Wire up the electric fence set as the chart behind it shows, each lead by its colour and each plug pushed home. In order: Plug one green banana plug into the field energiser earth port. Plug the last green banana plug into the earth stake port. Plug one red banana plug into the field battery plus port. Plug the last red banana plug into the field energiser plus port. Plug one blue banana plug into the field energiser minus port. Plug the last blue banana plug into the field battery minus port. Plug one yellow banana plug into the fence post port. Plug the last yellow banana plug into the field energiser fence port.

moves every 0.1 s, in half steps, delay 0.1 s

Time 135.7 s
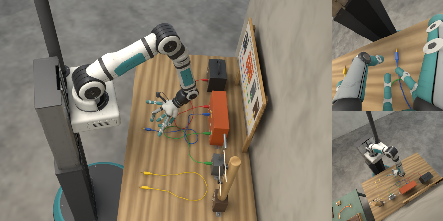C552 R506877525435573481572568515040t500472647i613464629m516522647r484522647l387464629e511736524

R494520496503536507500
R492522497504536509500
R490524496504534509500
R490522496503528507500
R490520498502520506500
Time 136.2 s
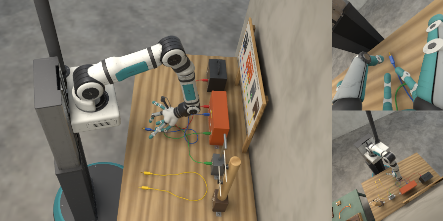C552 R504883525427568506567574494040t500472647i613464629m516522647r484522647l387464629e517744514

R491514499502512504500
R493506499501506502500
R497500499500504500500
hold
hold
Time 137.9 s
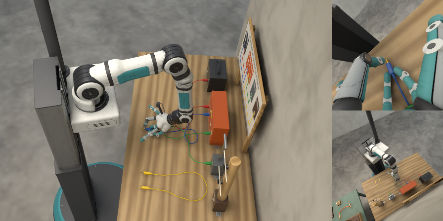C552 R496894527426566513565575488028t500478644i612464630m514517645r486517645l388464630e520753513

Rt500509496i494502505m494494497r506494497l504501504
Rt500508496m495495497r505495497l507503506
Rt500509495i494502505m493492495r507492495l506502505
Rt500508495i494502505m491492494r508492494l506502504
Rt500508496i494502504m490492494r509492494l506502504
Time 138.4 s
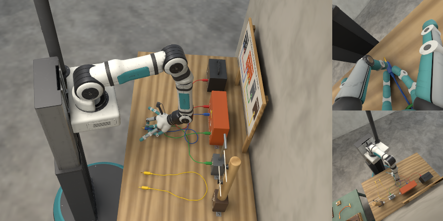C552 R496894527426566514565575488014t500489639i605466636m512511643r488511642l395466636e520754513

Ri494502504l505502504
Ri494502504m491495496r510495496l506502504
Rt500501500i493502504m490496496
Rl501500501
Rm490497496l501500501
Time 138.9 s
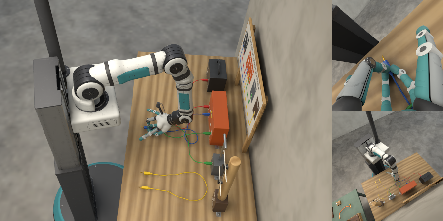C552 R496894527426566514564575488005t500495636i595469642m512506641r488506641l404469642e520754513

Rt500500501i496501502
Ri496501502m491498496l499500499
R499492498t500501500m490497495l497499498
R499484498t500501499i498501501
R499474498
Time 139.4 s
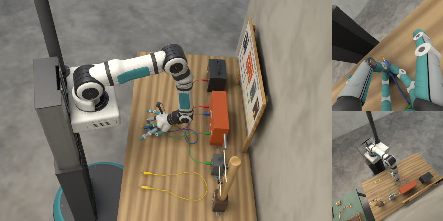C552 R496893527426566514564575488005t500495637i590470645m512506642r488506641l404469642e520753513

R499464498
R497456499
R497456499
R499466498
R499478498
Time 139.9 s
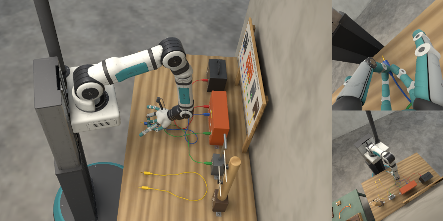C552 R496883527426566514565575488005t500496637i590471645m512505642r488506641l401468640e518744512

hold
hold
R499498498
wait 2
R499492498499504498500
R499482498496508495500
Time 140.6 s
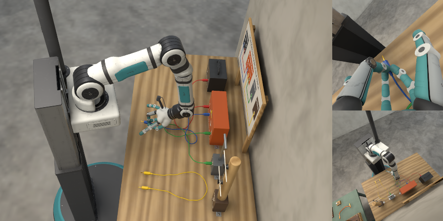C552 R496882527426566514564575488005t500496637i590471645m512505642r488506641l401468640e517742512

R502468504492516492500
R503460512489522489500
R508456518485526485500
R512456528484528483500
R514458533486528482500
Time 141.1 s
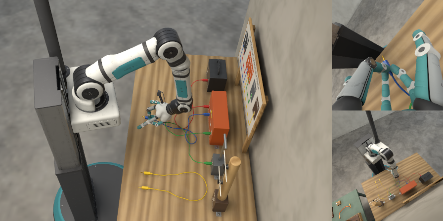C552 R498874530435573519568568471005t500496637i590471645m512505642r488506641l401468640e512730511

R515462537486530482500
R516466539488530481500
R518470542487530479500
R520474544488530481500
R521476545490530480500r510497495
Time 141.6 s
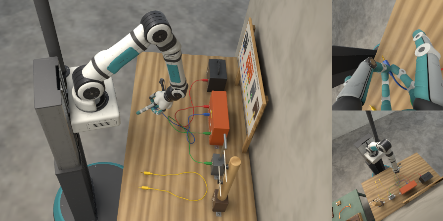C552 R503865541455586524566550444005t500496637i590471645m512505642r488506641l401468640e500714515

R522478547492532480500
R523480549492532482500m490498495
R523482551495532483500
R523484551495532483500
R525486550498534484500
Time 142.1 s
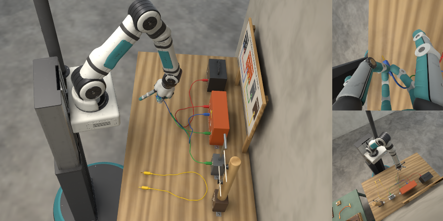C552 R510860555479594526553533422005t500496637i590471645m512506641r488506641l401468640e489706521

R526490552498534484500
R526492552498534486500
R524494553500536485500
R526496552502536484500
R526496552503536486500r511498496
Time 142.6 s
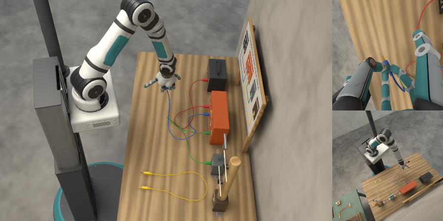C552 R517858570501596527529525408005t500496637i590471645m512506641r488506641l401468640e483704528

R528498551504536488500
R528500551504534488500
R528502551505534487500r511497495
R526502552506536489500
R525504550506536489500
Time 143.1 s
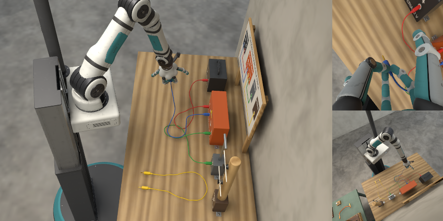C552 R526858584521594526500526404005t500496637i590471645m512506641r488506642l401468640e480708537

R527504549508536488500
R528508547508534488500
R528508547510534487500
R528510547511536489500
R527512545511534489500
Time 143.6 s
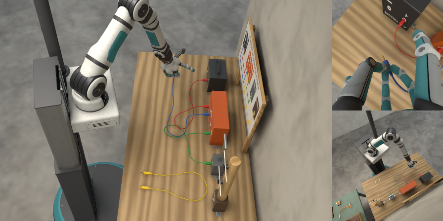C552 R534861598539589522471535411004t500496637i590471645m512506641r488506642l401468640e479715547

R527514543511534489500m489498496
R526514541512534488500
R528516540515534489500
R527516539515534489500
R528518536515532489500
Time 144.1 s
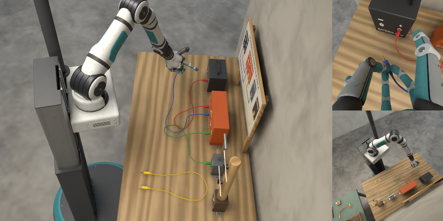C552 R542865610553583516448547429004t500496637i590471645m512506642r488506642l401468640e479726556

R528520536515532489500
R527520534515532489500
R529520533517532489500
R530522531517532489500
R531524528518532490500
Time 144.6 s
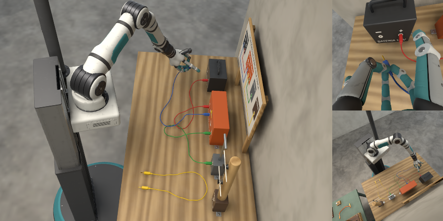C552 R551871621565576509435561455004t500496637i590471645m512506642r488506642l401468640e479740564

R532526524518532490500m490497495r510497495
R533526521520530490500
R533528517519528488500
R533526512518526490500
R526522506514522492500r510498496
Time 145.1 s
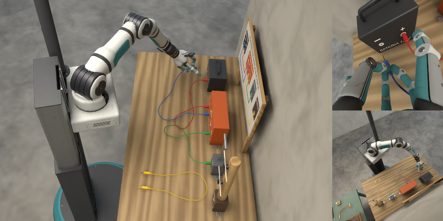C552 R560879627573569501432572487004t500496637i590471645m512505642r488506641l401468640e480759569

R522516502512516493500
R513510499507510497500
R506504498504504498500
hold
hold
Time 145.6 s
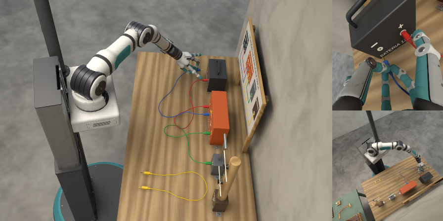C552 R565884629575566497434575503004t500496637i590471645m512505642r488506641l401468640e481770569

hold
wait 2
R503496497
R509496496501502502500
R517496495500502504500
R522496495500502506500
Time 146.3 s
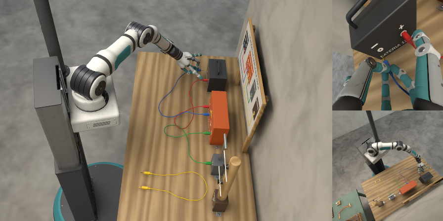C552 R567884629575566496434575503004t500496637i590471645m512505642r488506641l401468640e481770568

R520496496502502506500
R518494497502500504500
R516494496
R512496497r510497496
R510498498
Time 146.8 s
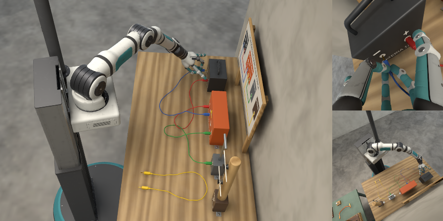C552 R572883628572569496431572504004t500496637i590471645m512505642r488506641l401468640e484772567

R509498496500498500500
R508496494
R507496495
hold
hold
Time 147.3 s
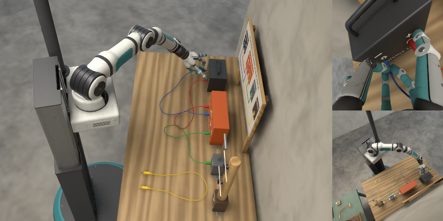C552 R574883628572569497431572503004t500496636i590471645m512505641r488506642l401468640e485773566

hold
hold
R498494496501500497500t500499501m491498496r509498496
R494492496500500496500m494498497r506498497
R490492498500500494500m498500499r502500499
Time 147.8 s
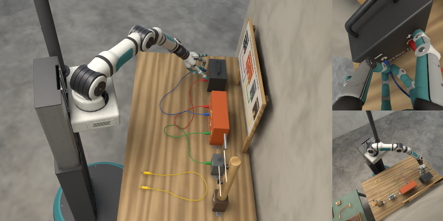C552 R574883628573569497431573503004t500496637i590471645m512505641r488506642l401468640e485773566

R487490499499500492500t500500499m500501500r501500500
R482490499500500494500t500500499r500501500
R481494497500500496500t500487510i523492484m499511505r501511505l487496489
R486498497t500488509i522493485m497508503r503508503
R490500498t500496503i513496491m495502500r505502500l492497493
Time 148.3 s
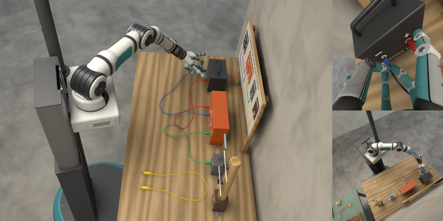C552 R571882628576565497435576503008t500493639i594469643m512508643r488508643l399467639e483771567

Rt500496502i507498494m500502501r500502501l493498494
Rt500500501m500501501r500501501
Rt500504499i499500501m499498499r502498499l498499498
Rt500500501i502499498m500500501r500500501l497499497
Rt500502501m499498501r501498501
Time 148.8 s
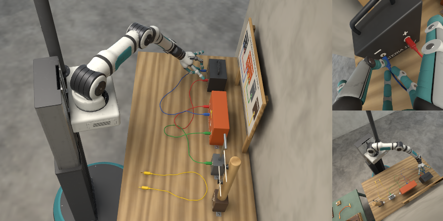C552 R570882628576565497435576503016t500486645i611464631m510513645r490514645l389464631e483771568

Rm499499502r501499502
Rt500502501i501500499m498498501r502497501
Rt500502499m499499499r502498499
Rt500508496i496501504m495494496r505493496l504501503
R498498496t500514492i494502505m492489493r508489492l506502505
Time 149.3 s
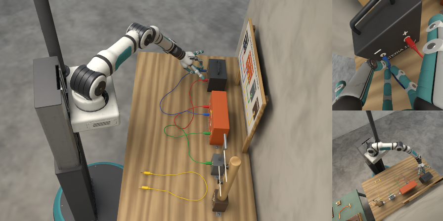C552 R570882628576565497435576503011t500489646i613463629m509512646r491511647l387463629e483771568

Rt500513492i494502505m491489492r509489492l506502505
R506496498t500508495i494502505m492492494l506502505
R512496497t500505497i494502505m493494495r508494495l506502505
R514494496t500504498i494502505m493495496r507495496l506502505
R517490495t500503498i494502504l506502504
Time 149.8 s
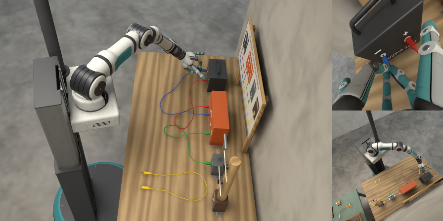C552 R571882628576565497435576502000t500497641i604466637m508507644r492507645l396466637e483771568

R519488494t500491505i508497493m499503502r501503502l490497492
R520488496i509497493m498503502r502503502l489497491
R522486495i511497491r502502501l489497491
R522488495r503498499
R524490494m497496499r503495498l498499498
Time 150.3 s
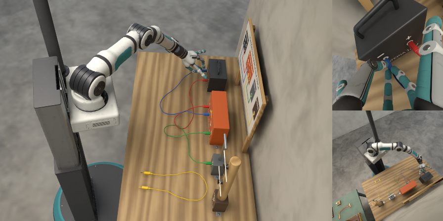C552 R573880628576565497435576502015t500489646i611464631m509515649r491516649l388464630e484771567

R520494496i503499497m497494497r503493497
R516496496m497492497r504491496
R508502494m496490496r504489495
R502506495m496488495r504488494
R498510496t500498500m497490495r504489494
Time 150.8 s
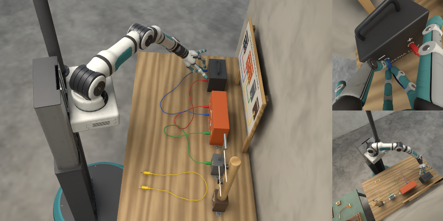C552 R574880628575566497434575503015t500488647i611464631m508515649r491515649l387463629e484771566

R497508497t500495500m499494495r503493494
R497502497t500498500m498494496r505493495
R494500496t500496500m500499497r503498496
Rt500496500m502503498r502501497
Rm502505499r502504498
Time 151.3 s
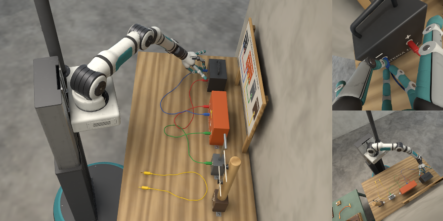C552 R573882628576565496435576503011t500484647i611464631m508507644r490508645l387463629e484772567

Rm503506502r501505499
Rm502505503r501505500
Rr501504501
Rr500504502
Rr500504503
R495496498500498500500t500495500m503505501r497507503
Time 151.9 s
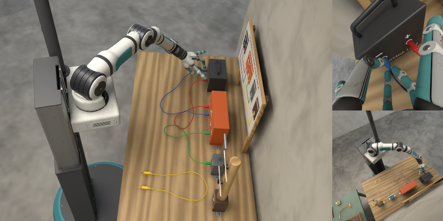C552 R573882628576565497435576503020t500481647i611464631m511515646r490514644l387463629e484772567

R488492496496494502500t500492500m505507501r494511502
R479486496493490503500t500492500m505507500r493511501
R467480494489486505500r495504500
R458476487485480506500r498500500
R455474480482474508500
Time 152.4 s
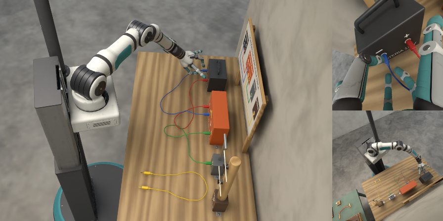C552 R568880628575566499434575494040t500473647i611464631m516521646r484525647l387463629e483766568

R456476473480472508500
R456478468480472508500r500499500
R459480463479472511500
R462480460479472511500
R465482456480470510500
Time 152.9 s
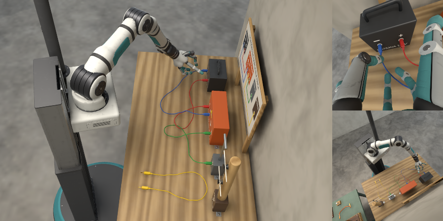C552 R557874621569572505434566463040t500472647i611464631m516522646r483523646l387463629e480747566

R465484452480470510500
R467484447480470510500
R468486444483470511500
R471488441483470511500
R471488436481470512500
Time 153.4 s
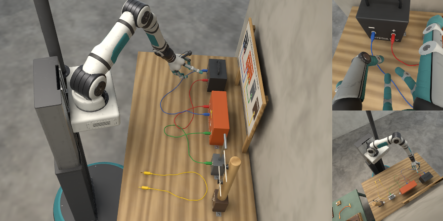C552 R547871608560579510444551434040t500472647i611464631m516522646r483523646l387463629e480733559

R471488434482470514500
R472490432485470515500
R475490428486468514500
R476492426486468514500
R474492422486468514500
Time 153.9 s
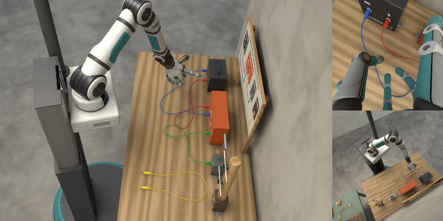C552 R540868591547588513462533414040t500472647i611464631m516522646r483523646l387463629e483721549

R473494418487470516500
R475496413488470518500
R476496410490468517500
R477496414492470516500
R479500424495476513500
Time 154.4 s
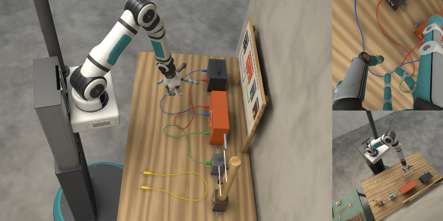C552 R533867569529595514486518403040t500472647i611464631m516522646r483523646l387463629e487712536

R481502432496480512500
R481502428495480515500
R478502410496476517500
R477502397497472519500
R475502393500472520500
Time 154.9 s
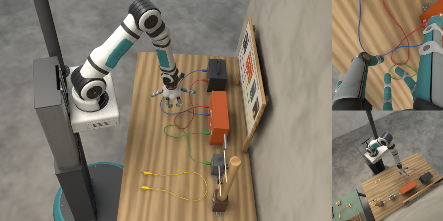C552 R528867549512598514507513401040t500472647i611464631m516522646r483523646l387463629e491709523

R475502393502474521500
R475504393504474520500
R478506394506474519500
R480506394506476519500
R480506394507476517500
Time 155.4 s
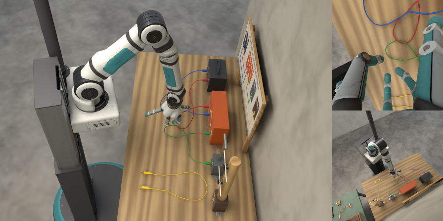C552 R522868520490598518529520406040t500472647i611464631m516522646r483523646l387463629e498709504

R480508394511474515500
R482508393511474515500
R480510394511474515500
R480510396512472514500
R482512399514470514500
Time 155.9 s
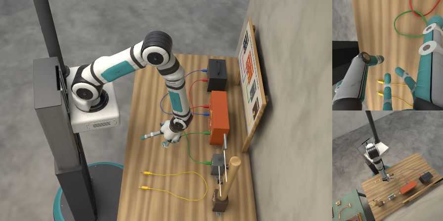C552 R516870492471593523546534418040t500472647i612464630m516522646r483523646l387463629e503714482

R481514402514468512500
R481516406513468510500
R482516410513468510500
R484516416512466512500
R483518423512466512500
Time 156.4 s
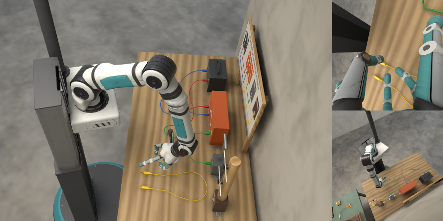C552 R511873465455585525563551441040t500472647i612464630m516522646r483523646l387463629e505725464

R483520429512466512500
R484522435512466512500
R483524444512468512500
R483528453511468515500
R483530464511468515500
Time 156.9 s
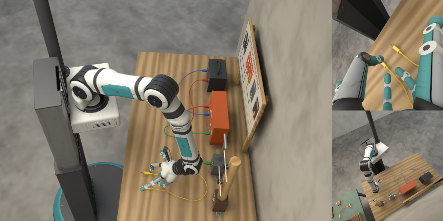C552 R506879446438576519570565469040t500472647i612464630m516522646r483523646l387463629e508738454

R485528474510472513500
R486524486507478512500
R490518496506484508500
R494510500502490506500
R496504502
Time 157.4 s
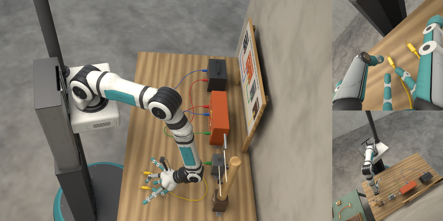C552 R502885439426566510566575491040t500472647i612464630m516522646r483523646l387463629e511751452

hold
hold
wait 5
R497498503
hold
hold
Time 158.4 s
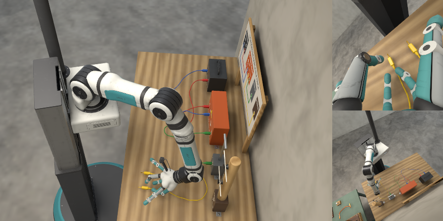C552 R501886439425566508565576493040t500472647i612464630m516522646r483523646l387463629e512752453

hold
R492504501
R484512504
R474518506
R470522506t500501500i501499499r501499500
R472522505t500503499i501500499m499498499r502498499l501500501
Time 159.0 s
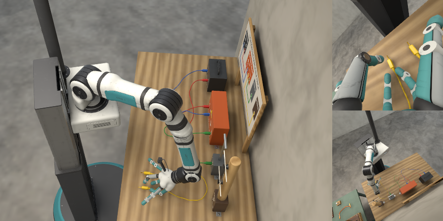C552 R499889440425565508565576493040t500472647i612464630m516522646r483523646l387463629e512753452

R478522505t500501500m500499500r501499500l501500500
R488516503t500501500i501500499
R498510501t500507497i498500501m496496498r503495498l502501502
R501506502t500501500i501499499m500500501r500499500l499500499
Rt500501500i501500499m499500500r501500500l499500500
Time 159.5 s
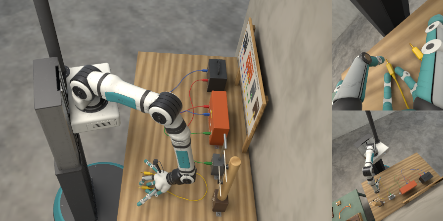C552 R494894441425566508565576493034t500475646i612464630m516520646r485520646l388463630e512756451

R498500501t500507497i497501502m496496498r505495498l503501503
Rt500511495i494502505m494494496r506494496l506502505
Rt500515492i494502505m492491494r509490494l506502505
Rt500512493i494502505m491491493r509490493l506502505
Ri494502505m491492494r509492494l506502505
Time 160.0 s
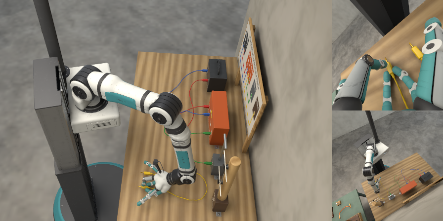C552 R495894441425566508565575493017t500487640i608465633m513513643r488513643l393465634e512757451

Rt500504499i494502504m491494496r509494495l506502505
Ri494502504l506502504
Ri494502504l505502504
Rt500502500i493502504m490496496r510496496l504501503
Rt500503499i493502504m489496496r511495496l503501502
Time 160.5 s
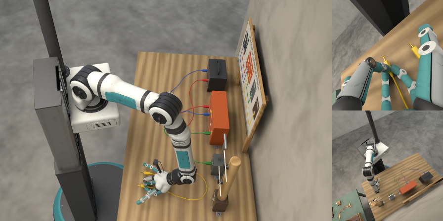C552 R495894441425566508565576493005t500495637i599468640m512507641r488506641l401468640e512757451

Rt500502500i493502504m490497496r510496496l499500499
Rt500501500i495502503m490497496
R498492501m489496495r511495494l500500499
R498484501t500501499r512495494l503501502
R498474501i499500500l505501503
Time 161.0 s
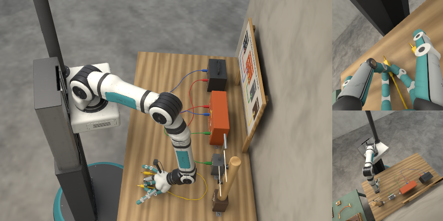C552 R495894441425566508565576493004t500497637i590471645m512506642r488506642l402468641e512756451

R498464501l505502503
R498456501l502501501
R496456502l501500500
R498466501t500501500l501500500
R498478501l502500501
